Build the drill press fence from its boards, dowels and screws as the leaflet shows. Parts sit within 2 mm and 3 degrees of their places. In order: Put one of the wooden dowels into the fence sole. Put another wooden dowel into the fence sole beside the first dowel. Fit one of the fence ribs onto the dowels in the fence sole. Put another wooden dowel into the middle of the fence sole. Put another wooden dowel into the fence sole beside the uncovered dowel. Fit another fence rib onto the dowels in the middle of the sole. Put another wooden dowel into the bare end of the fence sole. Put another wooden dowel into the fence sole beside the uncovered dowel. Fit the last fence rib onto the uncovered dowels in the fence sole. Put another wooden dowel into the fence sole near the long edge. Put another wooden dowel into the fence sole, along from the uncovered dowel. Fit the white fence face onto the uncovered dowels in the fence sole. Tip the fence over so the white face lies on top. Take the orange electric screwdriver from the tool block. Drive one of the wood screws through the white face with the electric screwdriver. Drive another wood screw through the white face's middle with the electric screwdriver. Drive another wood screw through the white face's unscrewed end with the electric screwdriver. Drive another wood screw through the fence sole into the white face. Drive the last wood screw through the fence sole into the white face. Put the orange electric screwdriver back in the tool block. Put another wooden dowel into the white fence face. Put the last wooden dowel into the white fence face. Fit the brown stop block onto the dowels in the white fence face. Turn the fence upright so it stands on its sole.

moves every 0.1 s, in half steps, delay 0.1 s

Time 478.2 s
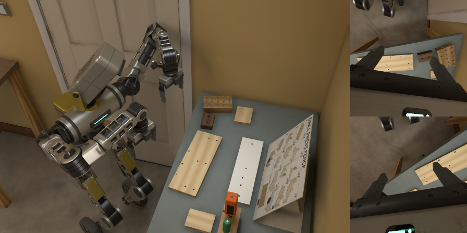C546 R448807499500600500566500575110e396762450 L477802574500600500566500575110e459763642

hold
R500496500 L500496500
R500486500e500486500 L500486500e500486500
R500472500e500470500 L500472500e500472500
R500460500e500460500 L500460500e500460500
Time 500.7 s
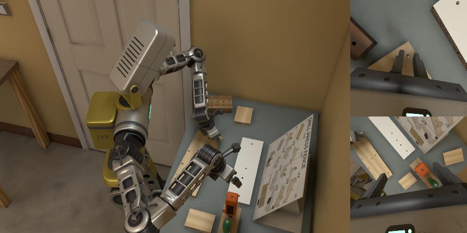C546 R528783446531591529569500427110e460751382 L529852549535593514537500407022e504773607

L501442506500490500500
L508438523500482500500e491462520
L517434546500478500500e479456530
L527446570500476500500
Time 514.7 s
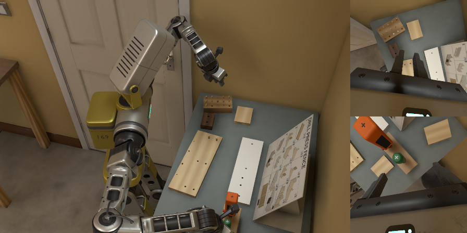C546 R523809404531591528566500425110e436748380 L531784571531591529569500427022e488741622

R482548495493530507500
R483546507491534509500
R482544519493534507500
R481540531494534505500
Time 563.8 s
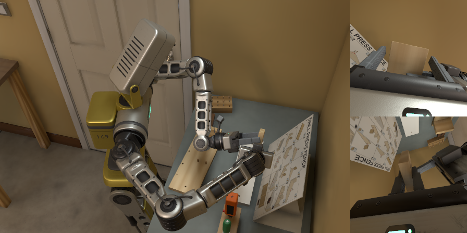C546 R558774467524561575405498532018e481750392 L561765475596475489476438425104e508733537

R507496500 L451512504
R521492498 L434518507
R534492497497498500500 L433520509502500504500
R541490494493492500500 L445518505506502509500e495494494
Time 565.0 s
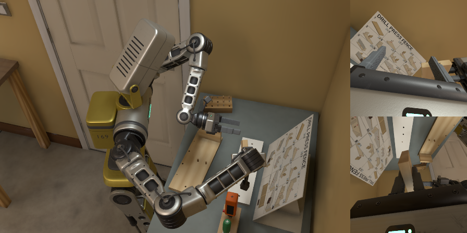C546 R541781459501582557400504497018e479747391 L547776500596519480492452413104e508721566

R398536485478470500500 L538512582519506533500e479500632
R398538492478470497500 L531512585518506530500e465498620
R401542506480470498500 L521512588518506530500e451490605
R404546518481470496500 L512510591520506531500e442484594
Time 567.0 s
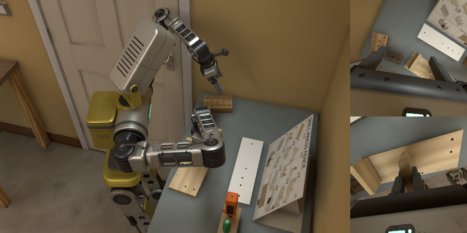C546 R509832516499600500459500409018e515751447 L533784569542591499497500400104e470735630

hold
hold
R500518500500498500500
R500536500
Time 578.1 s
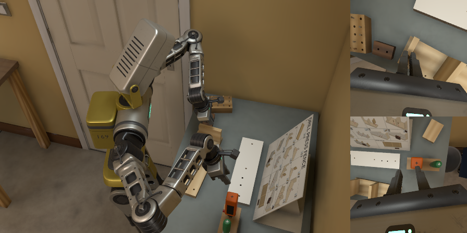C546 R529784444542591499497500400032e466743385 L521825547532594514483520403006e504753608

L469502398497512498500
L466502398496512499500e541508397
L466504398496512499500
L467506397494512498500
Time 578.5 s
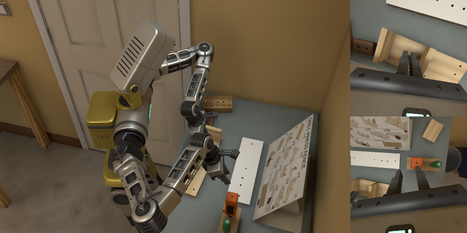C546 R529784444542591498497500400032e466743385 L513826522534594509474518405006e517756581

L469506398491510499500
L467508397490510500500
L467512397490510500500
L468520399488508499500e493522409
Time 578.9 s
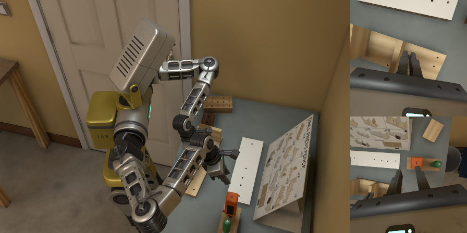C546 R529784444542591498497500400032e466743385 L507827503535594502468514406006e519759565

L470528403487508498500e488522419
L476550420486508500500
L482568441486506500500
L490568469487506501500
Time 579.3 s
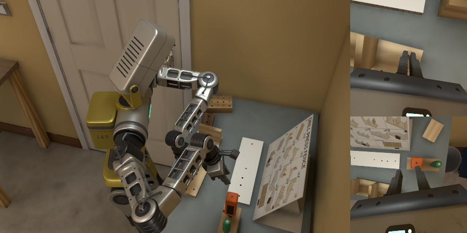C546 R529784444542591499497500400032e466743385 L500836481535593491462505408006e516768546

L495556489492504501500
L500532500494502501500
hold
hold
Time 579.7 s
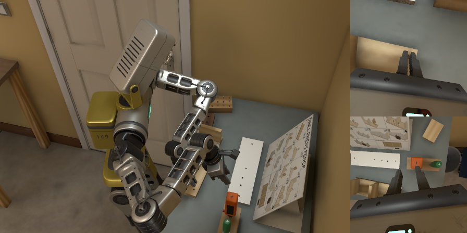C546 R529784444542591499497500400032e466743385 L499846478534593485460500408006e515773546

hold
L502518501
L502534501
L500530500
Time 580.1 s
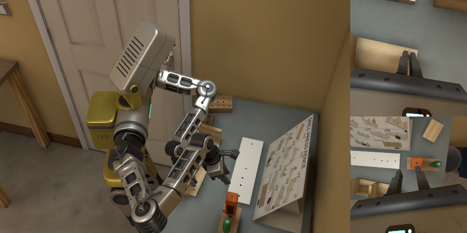C546 R529784444542591499497500400032e466743385 L500847479534593485460500408006e515774546

L500516500
L500510500
L500510500
L500510500
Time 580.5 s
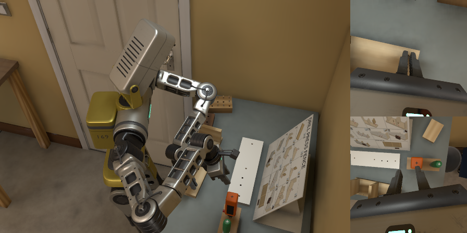C546 R529784444542591499497500400032e466743385 L500852479534593485460500408006e515776546

L502510501
hold
hold
hold
L500514500
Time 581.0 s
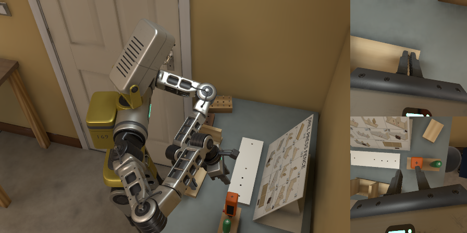C546 R529784444542591499497500400032e466743385 L499853479534593485460500408006e514777546

L500520500
L500526500
L500528500
L500526500
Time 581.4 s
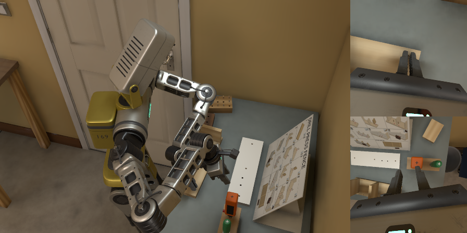C546 R529784444542591499497500400032e466743385 L499854479535592485460500408006e514778546

hold
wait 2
L500510500
L500504500502500504516
L500502500
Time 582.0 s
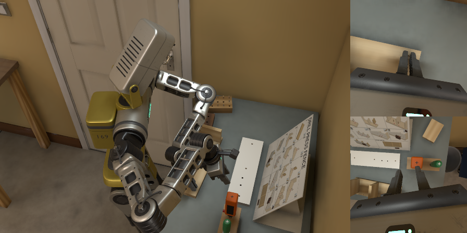C546 R529784444542591499497500400032e466744385 L500855479535592485460500408006e514779545

hold
hold
L500494500
L500470500e504478501
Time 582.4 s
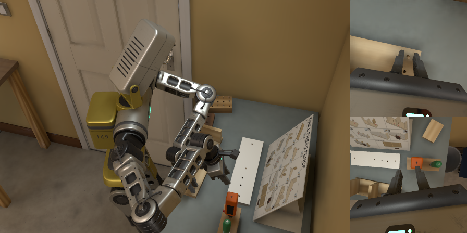C546 R529784444542591499497500400032e466743385 L499855479534593485460500408022e514779546

L500446500e509462504
L500440500
L504444505
L514440525500498500500
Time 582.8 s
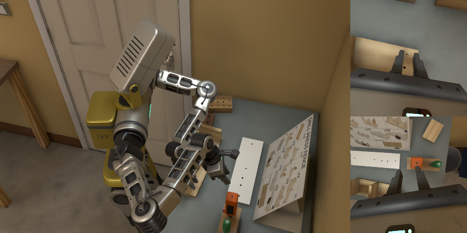C546 R529784444542591499497500400032e466743385 L500846479534593485460500408022e515773546

L528438547
L542452569500498500500
L551470584
L554482591500498500500e500472608
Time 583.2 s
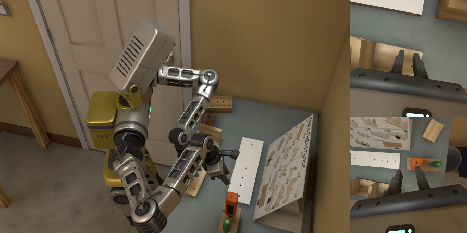C546 R529784444542591499497500400032e466743385 L506833490534593485461500408022e519763564

L554488591e493472607
L555492589500498500500e482476607
Re497496500 L555494592e476480605
R500500500 L551494594502496501500e465482602
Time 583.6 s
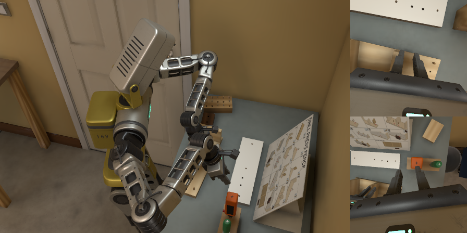C546 R529784444542591499497500400032e466743385 L518831510535593485462500407022e515758587

L545492597501496498497e456484601
L538496600e446490601
L534494602500498500500e437488597
L526494603e429490592
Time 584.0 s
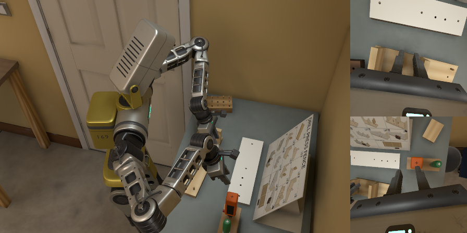C546 R529784444542591499497500400032e466743385 L527829528535593486464500407022e507756604

L518494603e422494584
L510494605502498501500e414498581
L503494607e405504573
L496494607500498500500e395510566
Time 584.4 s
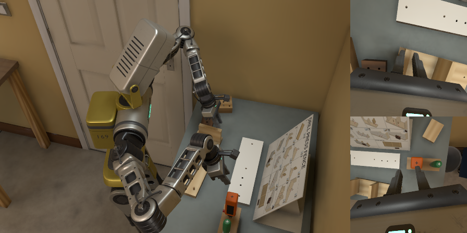C546 R529784444542591499497500400032e466742385 L531828550535593487465500406019e490754623

L490494605500498500500e392516556
L483492605500496500500
L477496606
L476498605
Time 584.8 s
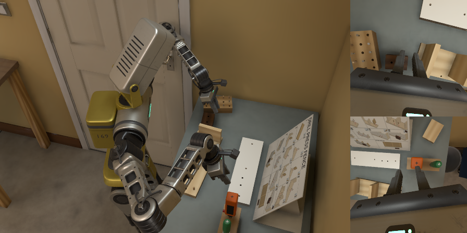C546 R529784444542591499497500400032e466742385 L528826576535593487467499406019e460759637

L477498603503498500500e390530514
L475504602e400532503
L476512600500498500500e412530497
L480532588e436518494
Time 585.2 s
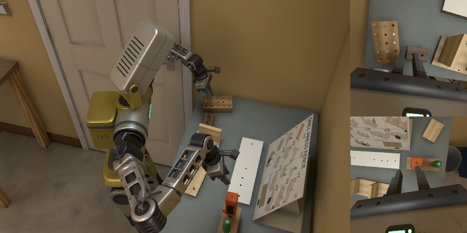C546 R529784444542591499497500400032e466743385 L523826595536593488468500405019e443764639

L482552571502498501500e462508495
L489558541e490504498
L497552515e509496501
L500530503e510494502
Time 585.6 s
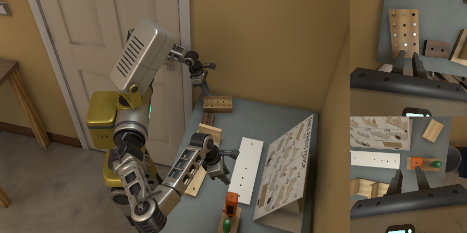C546 R529784444542591499497500400032e466743385 L519835610535593488469500405019e434766638

L500510500e504498501
Le500500500
hold
hold
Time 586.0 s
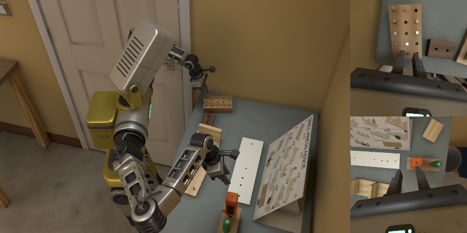C546 R529784444542591499497500400032e466742385 L520839610536593489469500405019e435766638

L501524498
L501546496
L501546498e527490504
L500534500e525490503
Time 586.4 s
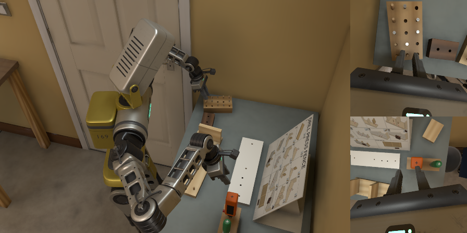C546 R529784444542591499497500400032e466743385 L520844610535593489469500405019e438765639

L500522500e515490503
L498514499e512496501
L500506500
hold
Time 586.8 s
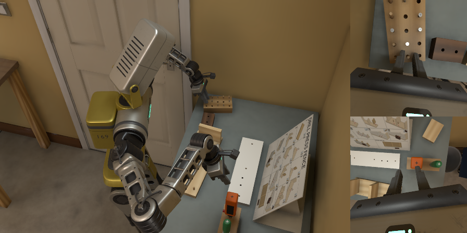C546 R529784444542591499497500400032e466743385 L519850610535593489469500405019e442763639

hold
L500500500500498500481
hold
hold
hold
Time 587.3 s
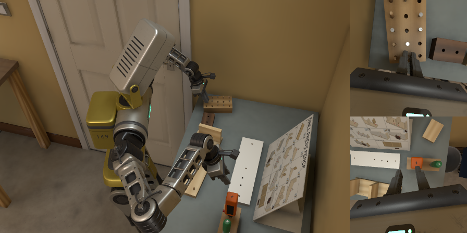C546 R529784444542591499497500400032e466743385 L520850610536593489470500405006e442763639

hold
hold
hold
L500490500
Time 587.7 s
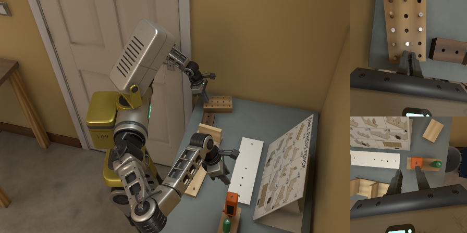C546 R529784444542591499497500400032e466743385 L520850610536593489470500405006e442763639

L500476500
L500458500
L500446500500502500500
L498442499499504502500
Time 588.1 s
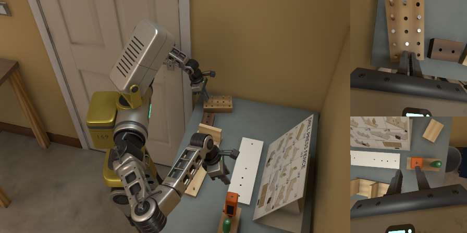C546 R529784444542591499497500400032e466743385 L520845610536593489470501405006e439763639

L498444496500508503500
L494438474504514505500
L488434450505516506500
L481454423505518506500
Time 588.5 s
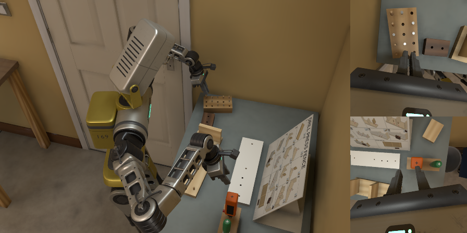C546 R529784444542591499497500400032e466743385 L519832608533593488464501407006e435763638

L480478403507518505500
L486494395507518505500
L494500393504518505500
L507502393502518504500
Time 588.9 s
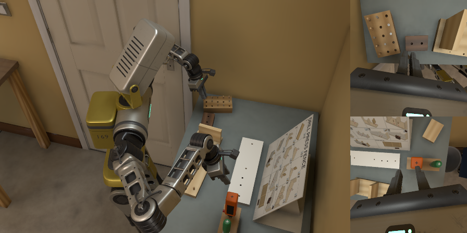C546 R529784444542591499497500400032e466743385 L515825586528595489451504413006e449761639

Re500500500 L520502392503518502500e631486477
L532500395503518502500
L540498401502518501500
L537500399502518501500
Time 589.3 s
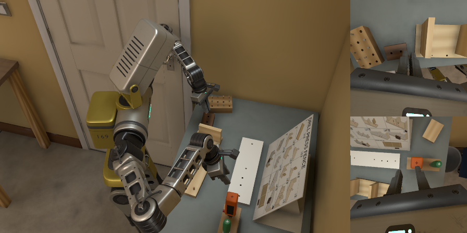C546 R529784444542591498497500400032e466743385 L519826566524596488441505420006e471759634

L528500397502518501500
L506500394500518500500e594490429
L480500396498516499500
L454500405500516497500
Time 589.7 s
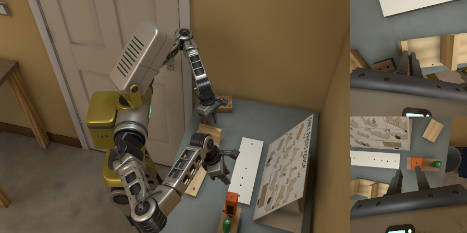C546 R529784444542591498497500400032e466742385 L524826544521597486431505428006e494758620

L435500415498518499500
L423500425498518499500
L421502425497516500500e548506428
L426504421496516499500e547510411
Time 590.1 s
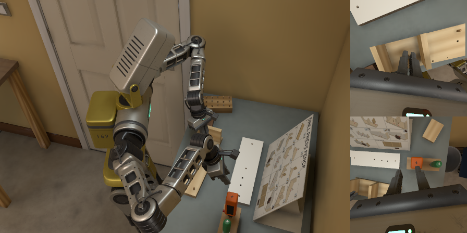C546 R529784444542591499497500400032e466742385 L512826525521596483422506437006e507759605

L433506414496518499500e544512399
L443510407496518499500
L454514402494516498500
L465520397493516500500
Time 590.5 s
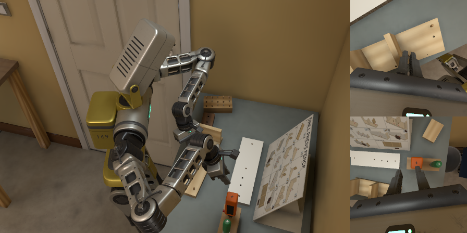C546 R529784444542591498497500400032e466743385 L497827507519596478415505447006e516761584

L475528400492516501500
L481550416490516500500
L487568438488514499500e492548453
L494570467491512499500
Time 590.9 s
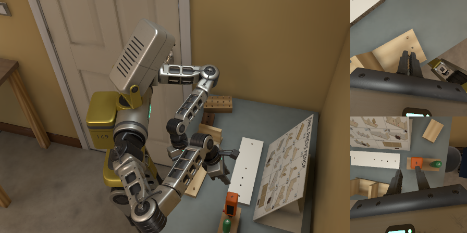C546 R529784444542591499497500400032e466743385 L491834486516594471410502457006e518770564

L498558489493510500500
L500534500
hold
hold
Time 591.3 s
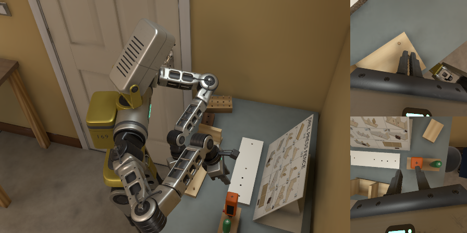C546 R529784444542591499497500400032e466743385 L490846482514593465407500464006e517777562

hold
L500516503
L499530502
L499528502
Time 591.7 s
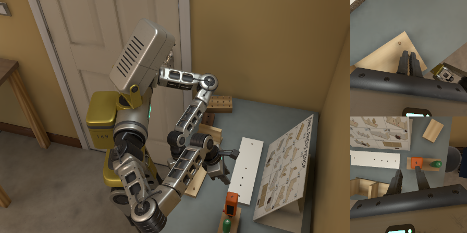C546 R529784444542591499497500400032e466743385 L490848482514593465407500463006e517778562

L500516500
L500512500
L500510500
L500508500
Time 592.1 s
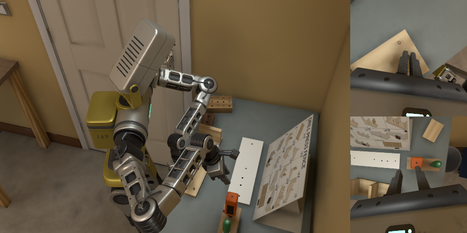C546 R529784444542591499497500400032e466743385 L490852482514593465407500464006e516781562

L502508501
L502508501
hold
hold
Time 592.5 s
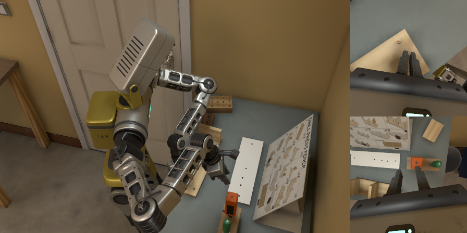C546 R529784444542591499497500400032e466743385 L490852482514593465407500464006e516782562

hold
L501510498
L500518500
L500526500
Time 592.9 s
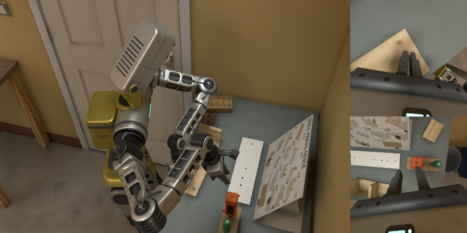C546 R529784444542591499497500400032e466743385 L490853482514593465407500464006e516782562

L500528500
L500524500
hold
L500522500
hold
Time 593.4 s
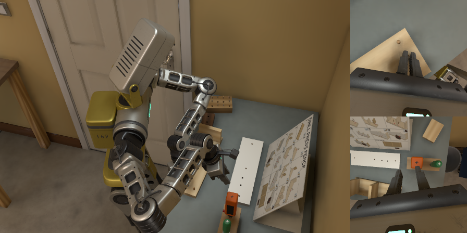C546 R529784444542591499497500400032e466743385 L490854482514592464407500464006e515783562

hold
hold
R515514486500504500500 L500510500
R531530473500510500500 L501502498503500502516e503492495
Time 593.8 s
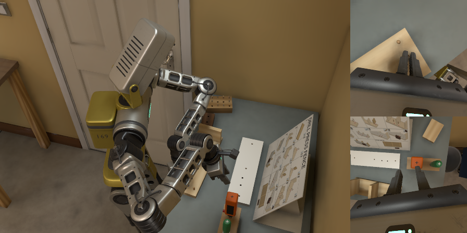C546 R530785443542591498496500400032e466743385 L490854482514592464407500464006e515783562

R547550457502518501500 L501500498e503490492
R558560448500522503500 L501494498
R562566443500524503500 L499470502
R562568443502524501524 L500446500
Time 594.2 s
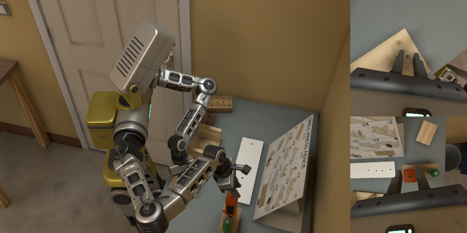C546 R540795434540592493483500401032e468746385 L490853482513593466407500464022e516782561

R563568441502524501500 L500438500502498501500
R563568441502524501534 L501440506503496502500
R564570443500524503500 L510434524507492505500e510448517
R562570443500524503524 L521424544508490506500
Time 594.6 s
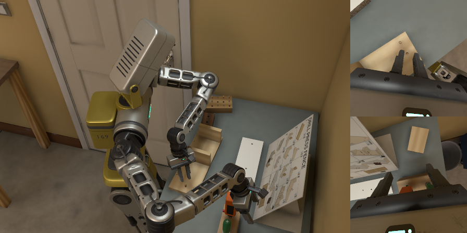C546 R553810422536592488466501406080e473749387 L490840483513594467408499462022e517775562

R562570443502524501500 L530426565508490506500
R561570445500524500500 L535436578508490506500
R559572446500524500500e552522534 L538442585508490506500
R558574448502524501500 L541446587511490505500
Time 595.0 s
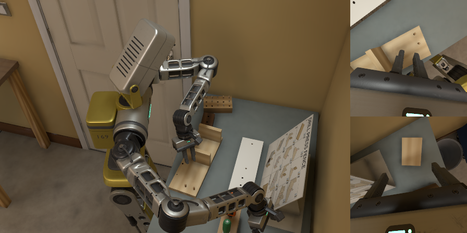C546 R566825410532593482450500413105e483754392 L497825497512596474411498454022e518763575

R554578450502524501500 L540448589511490505500
R547582457500524503500 L540450589510490507500
R532572471500520500500 L542450590510490507500e455464588
R519556484500514500500 L542450590508490506500e449466584
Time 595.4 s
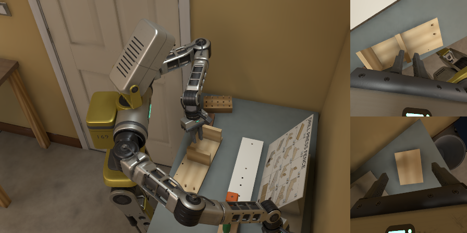C546 R577842400526594478436500423105e495762402 L505814516509598481415498448022e512754595

R507530493500508500500 L542452590509490504500
R503510500 L542452590511490505500
L542452590510490507500
L542452590510490507500
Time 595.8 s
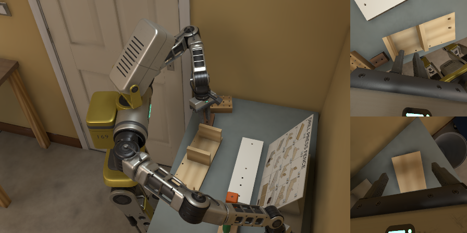C546 R578847398525594477432500427105e498767406 L514803536507599488419498442022e501749612

L542452590511490505500
L542450590511490505500
L542450590508488506500
L540454589508490506500
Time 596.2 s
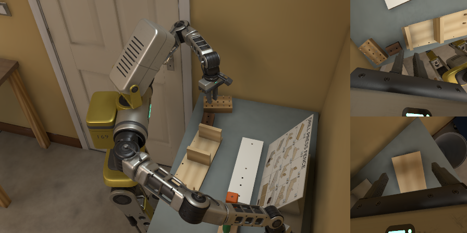C546 R578847398525594477432500427105e498767406 L524791558502600495424499435022e489747623

L533464572509492504500e479486512
L523472550508494503500e489488505
L513484526
hold
